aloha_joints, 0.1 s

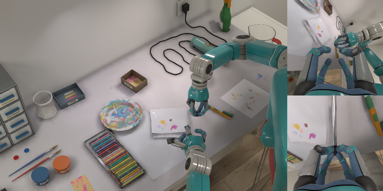R joints 37 56 -30 123 -103 95 90, 385 -240 81, 3 25 -97, -86 50 10, 10, tips 0 -11 121, 12 0 122, 0 12 121, -12 0 121. L joints 70 45 -75 118 -127 19 42, 399 -61 167, 16 -91 -38, 38 -30 87, 32, tips 0 23 123, 23 0 124, 0 -23 123, -22 0 123. Torso joints 368. Camera 362 917 1403, 14 -68 -72, -99 -14 -6
[1.223, 0.777, -1.310, 2.066, -2.216, 0.336, 0.736, 0.25, 0.000, 0.023, 0.123, 0.023, 0.000, 0.124, 0.000, -0.023, 0.123, -0.022, 0.000, 0.123, 0.643, 0.981, -0.519, 2.151, -1.797, 1.659, 1.578, 0.08, 0.000, -0.011, 0.121, 0.012, 0.000, 0.122, 0.000, 0.012, 0.121, -0.012, 0.000, 0.121, 0.368]

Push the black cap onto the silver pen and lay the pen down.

[1.222, 0.820, -1.305, 2.107, -2.203, 0.335, 0.734, 0.25, 0.000, 0.023, 0.123, 0.023, 0.000, 0.124, 0.000, -0.023, 0.123, -0.022, 0.000, 0.123, 0.721, 0.997, -0.694, 2.206, -1.871, 1.718, 1.416, 0.00, -0.001, 0.001, 0.114, -0.011, 0.001, 0.105, -0.004, -0.011, 0.105, 0.013, 0.001, 0.102, 0.369]
